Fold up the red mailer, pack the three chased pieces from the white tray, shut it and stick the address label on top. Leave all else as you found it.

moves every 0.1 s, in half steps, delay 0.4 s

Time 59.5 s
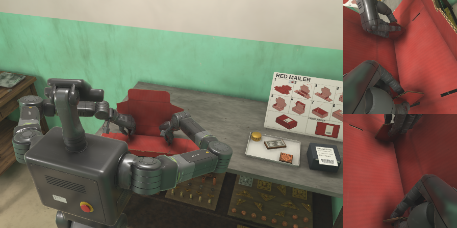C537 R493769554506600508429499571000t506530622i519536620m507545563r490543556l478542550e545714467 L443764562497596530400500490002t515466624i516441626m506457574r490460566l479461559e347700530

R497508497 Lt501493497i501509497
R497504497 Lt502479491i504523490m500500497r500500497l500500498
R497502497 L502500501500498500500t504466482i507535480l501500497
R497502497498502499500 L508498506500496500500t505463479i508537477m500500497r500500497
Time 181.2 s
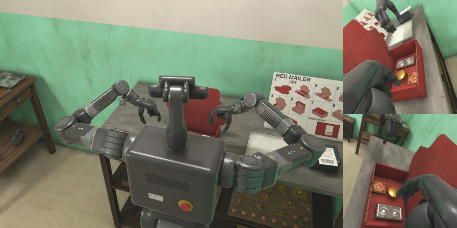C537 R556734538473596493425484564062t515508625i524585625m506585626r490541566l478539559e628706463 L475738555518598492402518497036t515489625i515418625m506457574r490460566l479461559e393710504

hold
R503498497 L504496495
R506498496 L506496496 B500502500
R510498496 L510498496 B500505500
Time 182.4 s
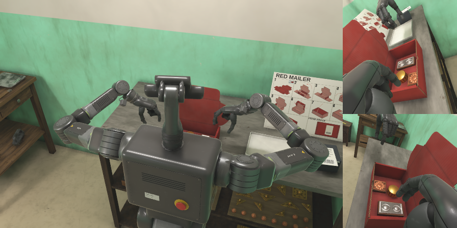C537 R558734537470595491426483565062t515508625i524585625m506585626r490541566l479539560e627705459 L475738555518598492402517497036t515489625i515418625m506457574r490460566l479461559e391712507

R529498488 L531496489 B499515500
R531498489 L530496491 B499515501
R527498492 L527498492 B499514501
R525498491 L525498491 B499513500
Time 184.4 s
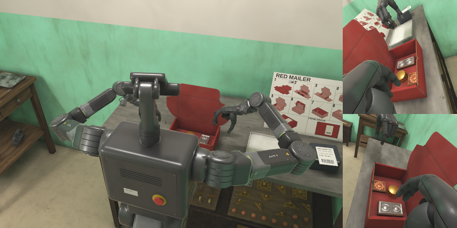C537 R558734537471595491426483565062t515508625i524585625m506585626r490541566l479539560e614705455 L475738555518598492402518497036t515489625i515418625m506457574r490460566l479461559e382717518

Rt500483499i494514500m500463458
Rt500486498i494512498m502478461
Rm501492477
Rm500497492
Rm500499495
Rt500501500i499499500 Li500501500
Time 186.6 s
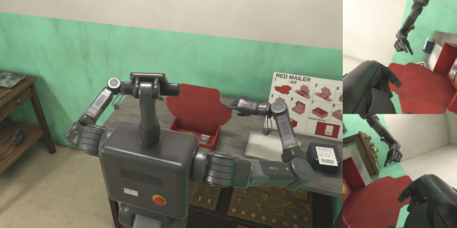C537 R573723551461566564415448502030t515516624i515577625m506544574r490541566l479539559e612719449 L481724580571563531432551553032t515486624i515420625m506457574r490460567l478461560e396730520

L501496498503500499500
hold
hold
hold
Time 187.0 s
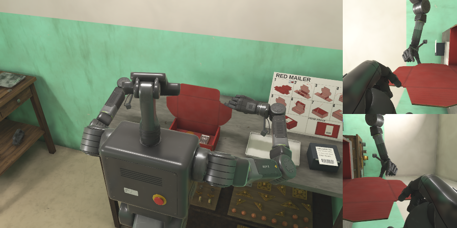C537 R572724565452538579417453471032t515514624i515580625m506544575r490540566l479539560e602726462 L494724592587538532452547574032t515486624i515420625m506457574r490460567l478461560e415732527

hold
R500498500
R496500500498500499500 L502500494499500502500
R481508505488498497500 L515508489492504508500
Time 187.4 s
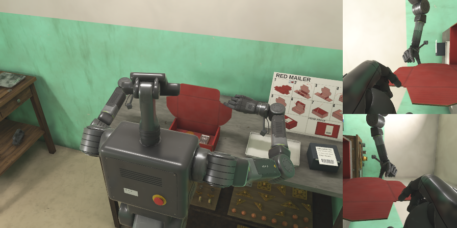C537 R571723565452537579416454471033t515514624i515580625m506544575r490540566l479539560e602726462 L494723591587537533452546575032t515486624i515420625m506457574r490460567l478461560e415732527

R468516510480494496500 L529516488486506514500
R464520513478492495500 L535520488484506517500
R467518512475496498500 L531518489480502518500
R481510505468510504500e506488502 L516508492472492516500e494492504
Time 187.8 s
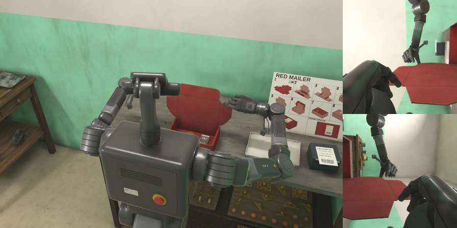C537 R571724565452537579416453471033t515514624i515580625m506544575r490540566l479539560e602726463 L494724592587537533452546575032t515486624i515420625m506457574r490460567l478461560e415732527

R493500497462520508500e518488483 L503500493466482514500e477496497
R499494493462524508500e521486481 L499494493465476516500
R497492492463524506500 L499492493465476518500
R496490494460524507500t500501500i499499500 L499492493464476520500t500499500
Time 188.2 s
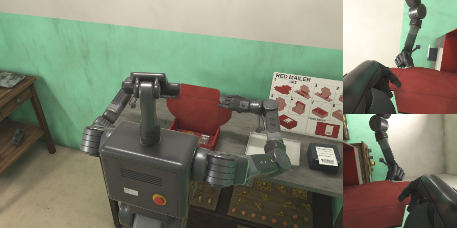C537 R564729568449551570417451476033t515514624i515580625m506544575r490540566l479539560e599724468 L501729589583551524449550570032t515486624i515420625m506457574r490460567l478461560e419730530

R496488494458522508500 L499488491462478519500
R494486493459520511500t501502500 L499488491460480514500
R493488491461520516500t502502500i499499500 L499488491459480511500i499501500
R493490491463520522500 L502490490458480507500t501498500
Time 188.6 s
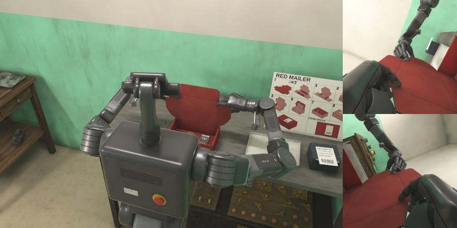C537 R563729567457567560418443504033t514513624i516580625m506544575r490540566l479539560e604721464 L501729588572567520433557547033t515487624i515420625m506457574r490460567l478461560e414728529

R494492493466518525500e509488495 L502492490457482500500t502498500
R493494495470518531500t503503500i499500500e506496492 L500494489457482493500i499501500
R492494494475520535500i499501500 L499496491460480488500t503497500
R492496492482520538500 L502496490463480480500t504497500
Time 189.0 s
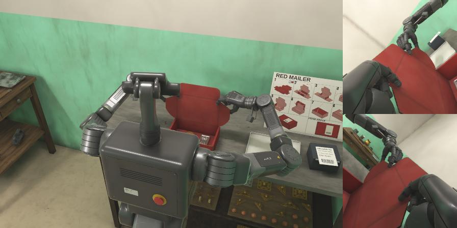C537 R562728566458579544426442534033t514513624i515579625m506544575r490540566l479539560e607716463 L501728586560579509421558518034t514487624i516420625m506457574r490460567l478461560e410725530

R492498492488520540500t505504500i499502500 L503498488465480475500i499498500
R490498492494522541500i499503500 L503498488469478470500t505496500e483538467
R488498493500524541500t505504500 L505498487474476468500t505496501
R485500494505526541500t505504500i499503500 L507498488480474466500i500498500
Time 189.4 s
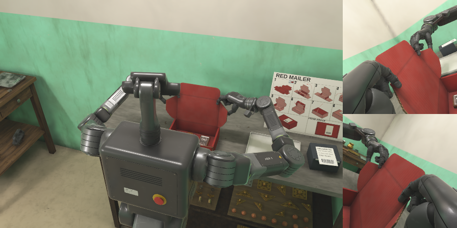C537 R561727564445577532446438557032t513513624i515577625m506544575r490540566l479539560e608716461 L501727584563577492423562488033t513487624i515423625m506457574r490460567l478461560e408726528

R489500495508520529500i499503500 L506498490488480471500i500498500
R496496498504500500500t505503500e491514501 L502498496503500497500t504496500i500498500
R506494502500482474500i501501500e506474528 L498496506515518521500t504496500
R508496506496476464500i501499500 L495494511519524532500i501500500
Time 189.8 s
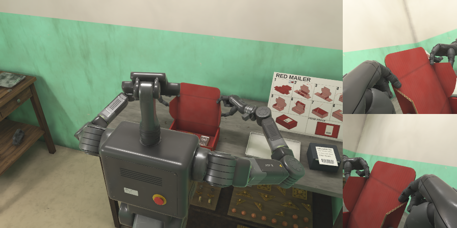C537 R558726563430560539476429567032t514514624i515578625m506544575r490540566l479539560e607724454 L502726582579560487440570462032t514487624i515422625m506457574r490460567l478461560e404734521

R511498505501476461500t501502500 L494496510525524530500
R510496502514476465500t499501500 L492496508533524520500t500499499i500501500
R509496499524478469500 L494496504539522510500
R509496499529480471500t498500500 L494496504542522504500t499500499
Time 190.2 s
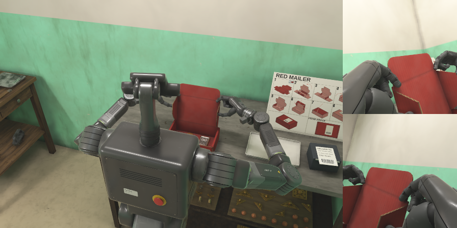C537 R558726563429557541480427565032t518515624i514581625m506544575r490540566l479539560e606727453 L503726581581557488444573461031t517485625i515420625m506457574r490460567l478461560e405736520

R514494502525478480500t498499500 L490494509532522500500t499501500
R524486505508474506500t498498500 L482486518502524490500t498502500
R532474507490472529500t498498500 L477476525475526483500t498502500
R531468508481474535500 L479468526464526483500t498502500
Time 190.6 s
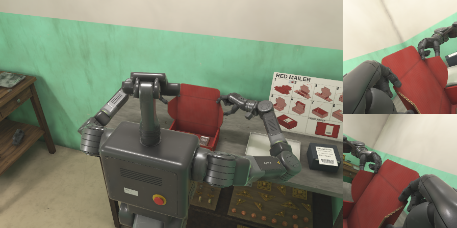C537 R560726564438571534453432556030t518516624i515580625m506544575r490540566l479539560e606721460 L501726584570571489428568485029t518483625i515421625m506457574r490460567l478461560e409729527

R525462508477482536500 L485462522460520486500
R513454510467492532500 L495454517455508494500
R500450511461500527500 L509450510453500504500
R479450513460502523500 L524450499456498508500
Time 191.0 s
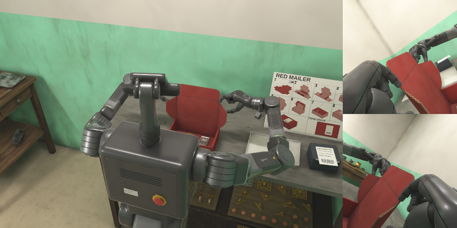C537 R565723565432567529443427538031t516515624i515579625m506544575r490540566l479539560e601720470 L498723587572567481433574504031t516484624i515421625m506457574r490460567l478461560e417725532

R471460514467504517500 L531462493465496507500
R481478509482502508500 L520480493481498503500
hold
hold
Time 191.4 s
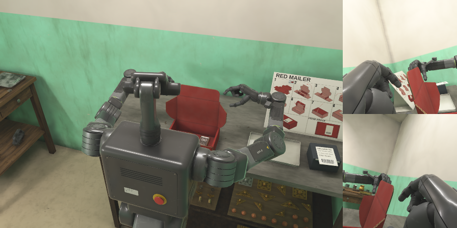C537 R568714567415553510459424551032t515515624i515579625m506544575r490540566l479539560e596713480 L497714591573552455436575485032t515486624i515421625m506457574r490460567l478461560e427715538

L499498497500498500500
hold
hold
hold
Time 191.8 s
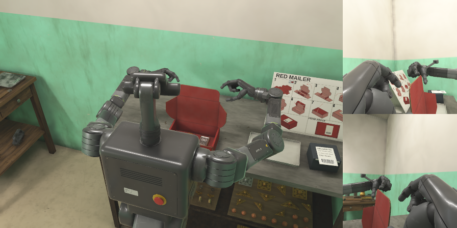C537 R564709569412547503465431563032t515515624i515579625m506544575r490540566l479539560e595712481 L501709590571546448434570472032t515486624i515421625m506457574r490460567l478461560e429715538

hold
R497498497
R494496498
L499496497
Le500490504
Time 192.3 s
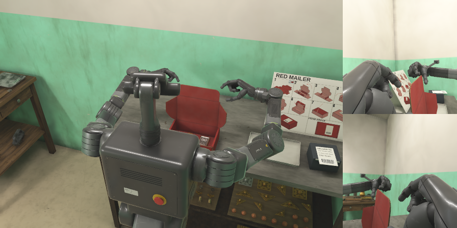C537 R564709569412547503465430563032t515515624i515579625m506544575r490540566l479539560e595712481 L501709590572546448434570471032t515486624i515421625m506457574r490460567l478461560e428715538

hold
hold
R488504493 L505504487
R473508491 L515508474500498500500
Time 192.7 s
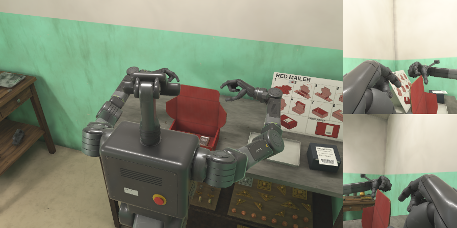C537 R564709569412547503465430563032t515515624i515579625m506544575r490540566l479539560e595712481 L501709590572546448434570471032t515486624i515421625m506457574r490460567l478461560e428715538

R466512494500498500500 L521512470
R465514501502498501500 L527514477503500499500
R464516504504500500500 L531516482505500498500
R465516507505500498500 L535514484505500498500
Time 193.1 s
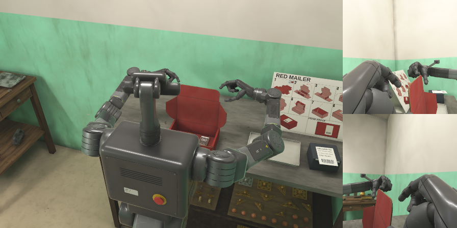C537 R562710568412547503465430563032t515515624i515579625m506544575r490540566l479539560e595713481 L502710589572547448434570471032t515486624i515421625m506457574r490460567l478461560e427715538

R473510502516500493500 L524510484517500496500
R487502495531498487500 L508502486532502491500
R494496489539496484500 L498498488541504491500
R494496489539496484500 L498498488542504492500e497498501
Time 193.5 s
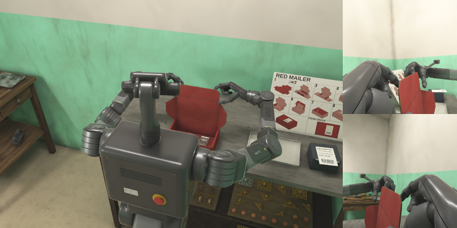C537 R554713569412547503464429561032t515515624i515579625m506544575r490540566l479539560e593717480 L508713584573547450435571473032t515486624i515421625m506457574r490460567l478461560e427721535

R494500489540496482500 L497498486542504492500e494500500
R493500486538494481500 L498498484542506493500e494500500
R493500486537494478500 L498500484544506494500i501500500e496500498
R493500486537494478500t497500500 L499502482545506497500t498500500
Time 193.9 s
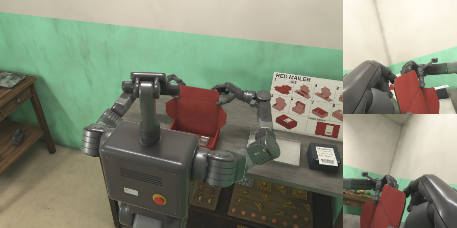C537 R552714569417554513456421543032t515514624i515579625m506544575r490540566l479539560e592719480 L511714582575554461439579492032t515486624i515421625m506457574r490460567l478461560e428723534

R491502485538494477500 L499502482544506499500
R491504485536494476500t495500500 L500504485542506498500t495500500
R491506485536494476500 L500506485544506499500t494501500
R490508487537494474500t494500500e512500487 L500508485545506501500i502501501
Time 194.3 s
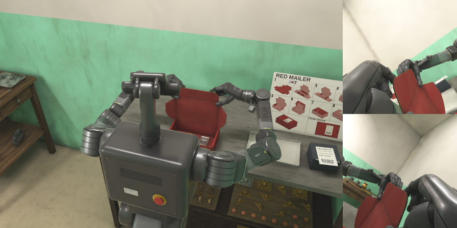C537 R551715567425560527443420518032t518514624i514580625m506544575r490540566l479539560e593720479 L510715580577560476443580519032t518486624i514420625m506457574r490460567l478461560e426724534

R490508487535498473500i502499501 L502510486545502501500t493501500
R491508490535500473500 L501510487543500500500t493502500
R491510490535502473500t495499499i502499500 L501510487543498500500i501501500
R491510490536504476500i501499500 L501510487543496500500t494503500e471512486
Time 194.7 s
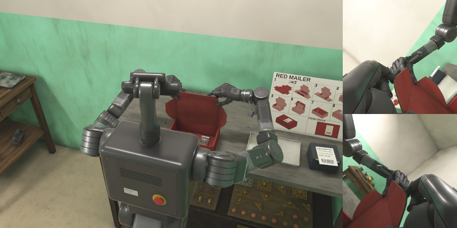C537 R550716565435564541429430495032t517515625i514580625m506544575r490540566l479539560e594721477 L510716578577564494446570546031t518485624i514420625m506457574r490460567l478461560e424725533

R491512490536506476500 L501512487544494499500
R490514492536508476500 L501514487544492499500
R492516492536510476500t497498500i501501500 L502518490542490498500
R492520494533512477500t497499500e513516462 L504522491542486498500t497504500
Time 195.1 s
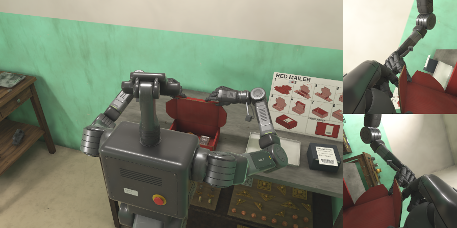C537 R548718564448563558416449481031t515515624i515578626m506544575r490540566l479539560e598723472 L510718576576563515445552565030t515484625i515421626m506457574r490460567l478461560e420728531

R492524499521516481500 L505524493529484503500
R491526501506520485500 L506526496514480508500t499503500
R497512501489512500500t499501500 L502510501491488507500t501502500i501499500
R506490496473498517500t501501500 L490488503467502502500i500499500
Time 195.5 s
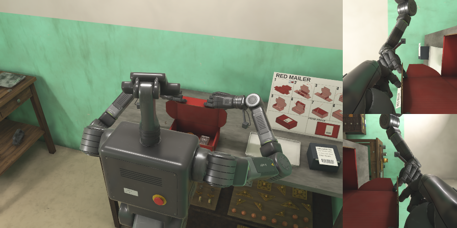C537 R548721563463552577408471476033t514513624i515578625m506544575r490540566l479539560e600727465 L511721575575552540440530574031t512485625i515421626m506457574r490460567l478461560e414732527

R513472495465488527500t502501501 L485472505455512499500t503499500
R513470495463486528500t503501501i500499500 L486470503453514498500t503499500
R513470495463486528500i500498500 L486470503453514498500t503494499i500505499m500500499r500500499l501500499
R514470493464486529500t502501500 L485470500455514499500t502489499i501511499m500500497r500500497l501500497
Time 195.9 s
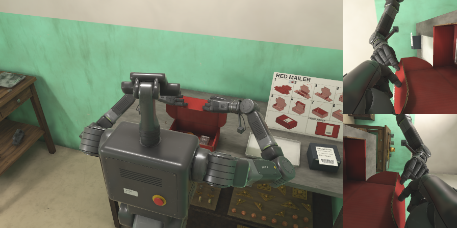C537 R547725563473554580404475485034t512513624i516580625m506544575r490540566l479539560e602728460 L511725574569554548432525569035t511488625i516420626m506457574r490460567l478461560e410735524

R516472493464490529500i500498500 L484474502453510498500t501499500i499500500m500500499r500500499l501500500
R519478495463496528500i499499500 L482480508453506498500m500500501r500500501l500500501
R523482497463498528500i499500500e498486514 L478482512453502498500i499493500e506484511
R527486498463502528500e500488511 L477484514453498498500i500498500
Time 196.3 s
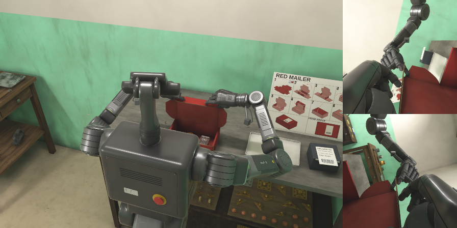C537 R549720561453565559414451486033t514514625i516580626m506544575r490540566l479539560e601724466 L508719575573565519439549562030t515485624i515422625m506456574r490460566l479461559e414730528

R527486498462504530500e497494507 L477486514453496498500
R527486498462502530500e495496507 L478488512453498498500
R527488498463502528500e497496507 L477488514453498498500
R527490498464504529500e500498504 L477488514453496498500
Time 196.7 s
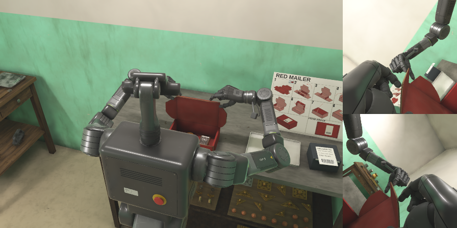C537 R554715560436567539428431500031t515515625i515579626m506544575r490540566l479539560e599721471 L504715576574566493442569543031t515485624i514420625m506457574r490460566l479461560e418726532

R518492499475502520500e497500501 L484490508466498499500
R505496498488500508500 L493496501
R499496497497500501500
L499498497500500500500
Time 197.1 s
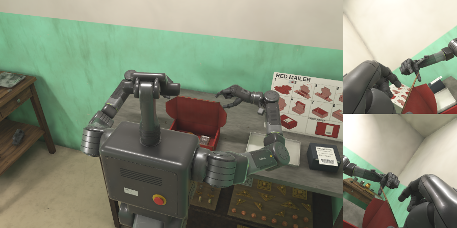C537 R559713559423559522445420523031t515515625i515579626m506544575r490540566l479539560e599720472 L499713579576559471443581514032t515485624i515421625m506456574r490460566l479461560e418725532

Rt500499500i500501500 Lt499501500
R512502507497504497500t500493500i500506500 L495502513500496504500t499507500i500494500
R529506523493506491500 L490506535500492511500t500506500
R534514529495508485500t500495500 L489514543505492515500t500505500
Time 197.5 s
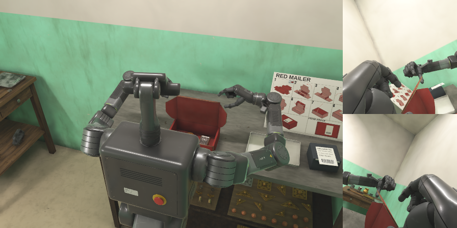C537 R561712559419556517451419530031t515515625i515579626m506544575r490540566l479539560e599720472 L497712579576556466443582506032t515485624i515421625m506456574r490460566l479461560e418725533

R525524528501508481500 L493524538511492515500
R507528516509512478500 L504528517520490515500
R485526505516514472500 L517526496529486514500
R467520495519520469500 L526518478535480514500
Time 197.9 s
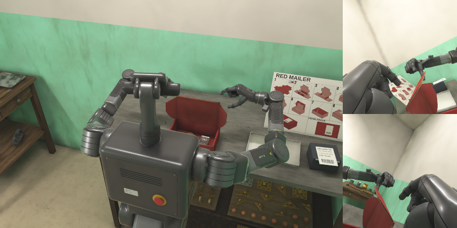C537 R565713562422560518448422534040t515509625i515584626m506544575r490540566l479539560e599718474 L496713585574559468438579503039t515490624i515415625m506456574r490460566l479461560e419722534

R454506490521524470500 L532508465534476512500
R461500488517518481500 L524500469524482505500
Re509500484 L509496484511492500500
R497498501503502499500
